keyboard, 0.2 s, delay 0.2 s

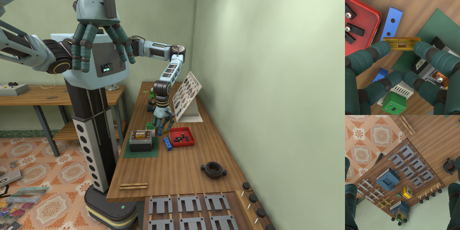R -163 75 412, 0 100 0, 58 0 82, 112, tips 19 -66 131, 19 66 131, -19 66 132, -19 -66 131. L -37 460 692, 1 100 -2, -79 0 -62, 24, tips 19 19 130, 19 -21 131, -19 -7 127, -19 7 127. Base. Camera 582, 1 48 88, 100 -3 0

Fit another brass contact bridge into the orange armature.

L> a35 r6 w13 e9 x15
